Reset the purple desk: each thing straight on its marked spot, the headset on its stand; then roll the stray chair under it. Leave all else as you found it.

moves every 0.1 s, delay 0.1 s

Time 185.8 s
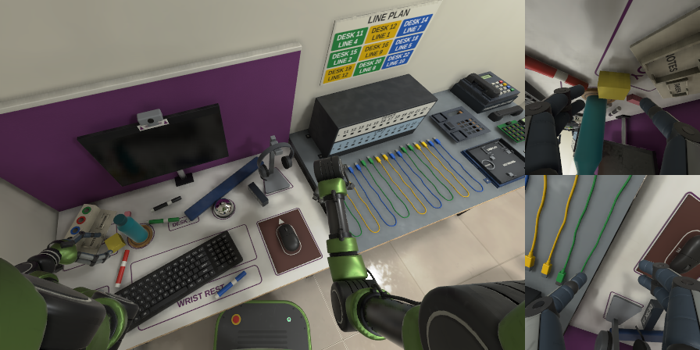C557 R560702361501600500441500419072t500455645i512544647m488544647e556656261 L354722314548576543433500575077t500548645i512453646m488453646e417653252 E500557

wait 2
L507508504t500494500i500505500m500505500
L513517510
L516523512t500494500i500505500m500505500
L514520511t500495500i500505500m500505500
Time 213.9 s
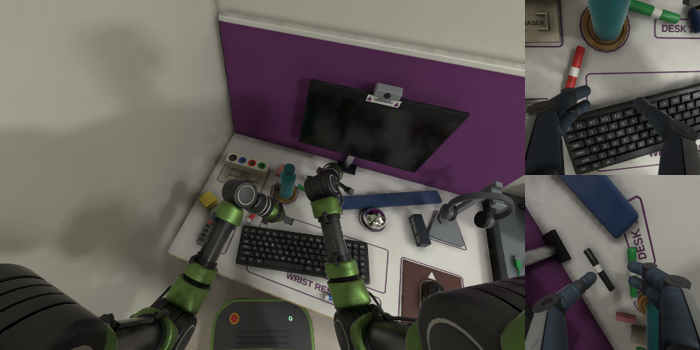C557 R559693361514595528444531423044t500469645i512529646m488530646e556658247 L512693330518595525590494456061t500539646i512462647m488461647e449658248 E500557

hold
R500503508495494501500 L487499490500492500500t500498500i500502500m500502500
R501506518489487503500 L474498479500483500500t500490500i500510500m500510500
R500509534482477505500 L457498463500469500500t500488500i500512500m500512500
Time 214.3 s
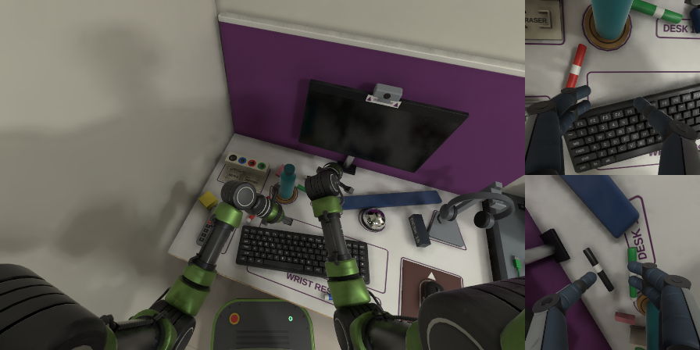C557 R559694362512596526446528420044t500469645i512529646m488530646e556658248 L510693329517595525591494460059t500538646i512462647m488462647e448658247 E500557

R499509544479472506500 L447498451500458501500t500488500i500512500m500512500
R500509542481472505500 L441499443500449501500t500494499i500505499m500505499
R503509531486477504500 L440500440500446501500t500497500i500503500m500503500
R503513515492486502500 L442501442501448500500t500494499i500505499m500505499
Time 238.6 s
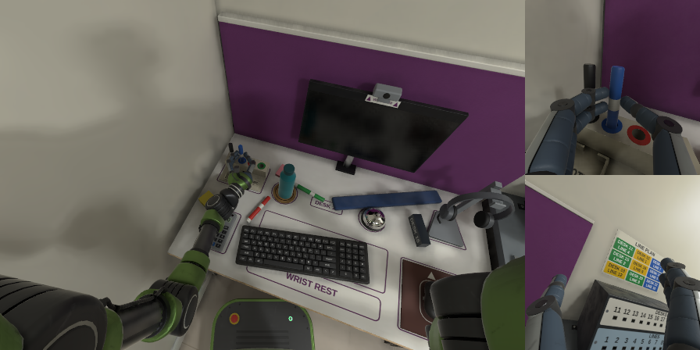C557 R694635287545456578562452437126t500425645i512574647m488574646e592651240 L479691393496500600600500504017t500520645i512486646m488486646e449656259 E500557

R439492556490491487500 Lt500501500i500494500m500494500
R438492556490490486500 L499500499m500495500
R437493555491490486500
R436493554491490486500 L499500498t500500501
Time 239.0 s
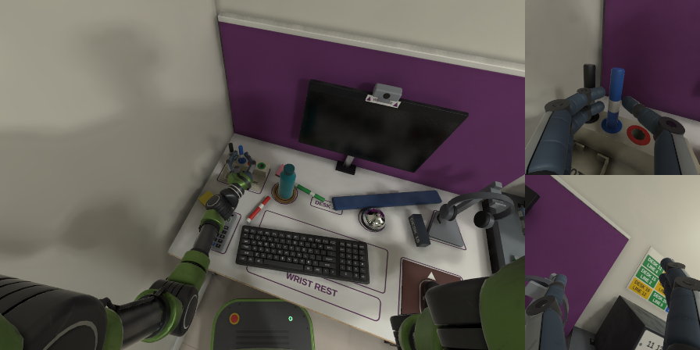C557 R676633305532460586559438449126t500425645i512574647m488574646e583654244 L479691393496499600600500504024t500522645i512481646m488481646e449656259 E500557

R435493552492489485500 L500500496
R434493550492488484500 L500500487
R433494549492487483500 L501499478499502498500
R431495547492487482500 L505499472493506494500
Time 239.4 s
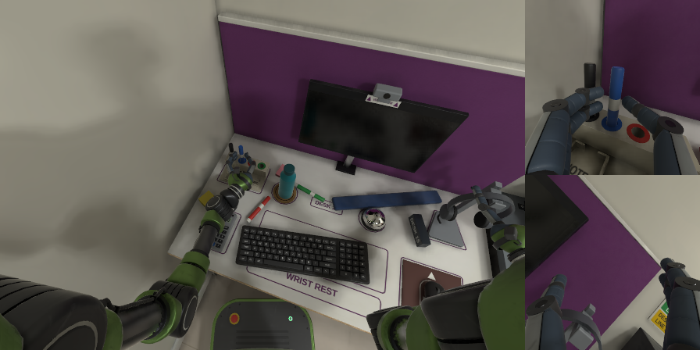C557 R653631324514465593552423463126t500425645i512574647m488574646e573656247 L479691392496499600600500504026t500522646i512480646m488479646e449657258 E500557

R430496545492486481500 L509498473485510489500
R428497541493484480500 L515498481478513486500
R426499538493482478500 L520498489473513485500
R424501533493480476500 L524498497469512487500
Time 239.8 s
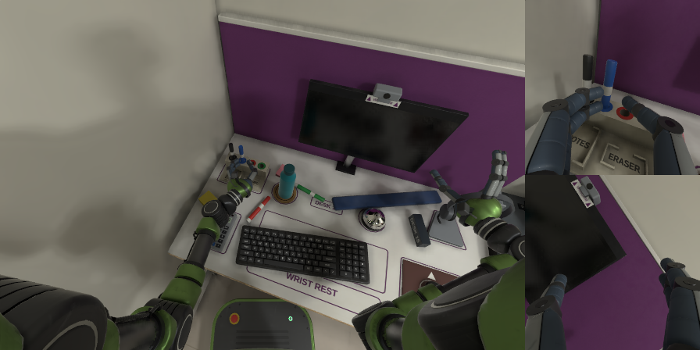C557 R625630342489475596536409480126t500425645i512574647m488574647e565657248 L484691383509517598599487494026t500522646i512480646m488479646e447658249 E500557

R422503528494478474500 L526497501465510488500
R421506519495476473500 L526495503462507490500
R420508511496474471500 L525493503460503492500
R419511502497471469500 L524492502458499495500
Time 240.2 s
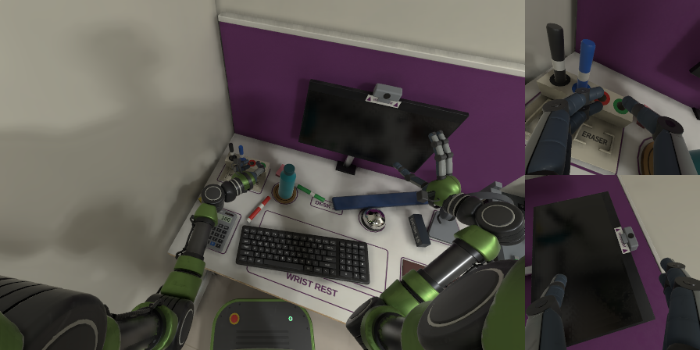C557 R601632351462487592513401492126t500425645i512574647m488574647e564657249 L492691383523547585595472490026t500522646i512480646m488479646e448657253 E500557

R420513494498468467500 L524492501456494497500
R422517486499465465500 L525492501455487499500
R425520478500463464500 L527492503454480500500
R429524470501460463500 L530495507455471501500
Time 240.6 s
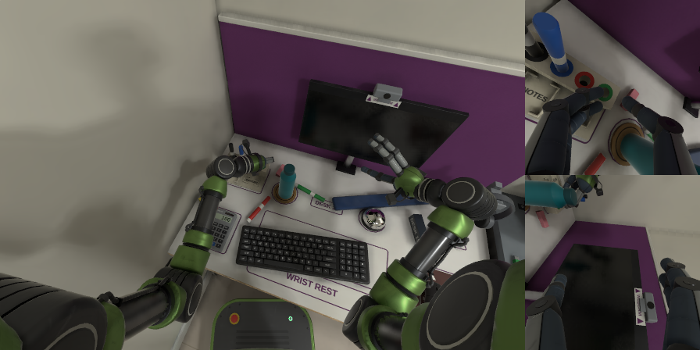C557 R573637349431511572477403493126t500425645i512574647m488574647e561658249 L501690383523582553594467511026t500522646i512480646m488479646e452654268 E500557

R432527464502459463500 L533498511458464502500
R438532459503457462500 L534506514464458502500
R443535456505456461500 L533512515471457501500
R452538454507455461500 L526520512481464500500
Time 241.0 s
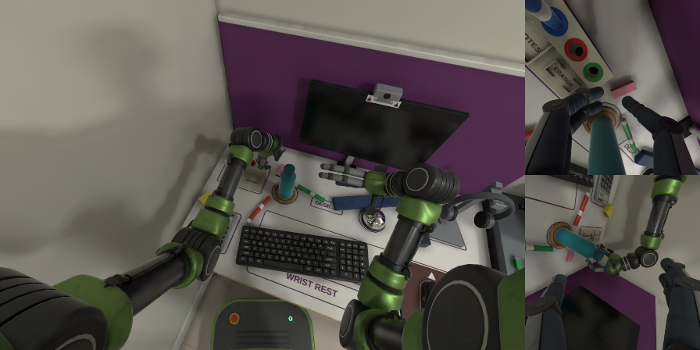C557 R548647337418545535445421471126t500425645i512574647m488574647e558658247 L511690386509599511580486558026t500522646i512480646m488479646e463644288 E500557

R459541454508455461500 L518524508489474500500
R469545456509455460500 L509525503495485500500
R477549459510456460500 L504521500
R487554462512456460500 L501513499
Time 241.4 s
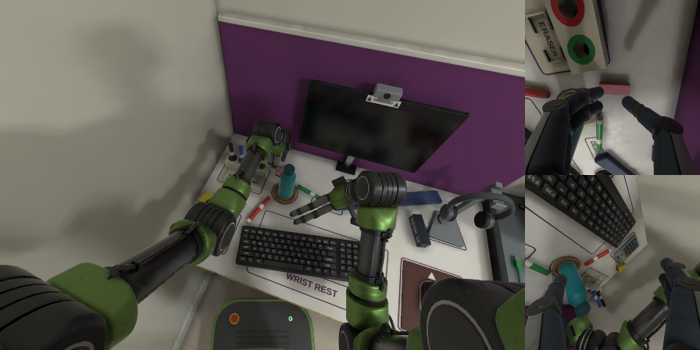C557 R534662321438579500441454433126t500425645i512574647m488574647e556658237 L519698389507600495555500584026t500522646i512480646m488479646e470635298 E500557

R494558465514458461500 L500506499
R502562469514462465500
R507563474513469471500
R508557482509480482500
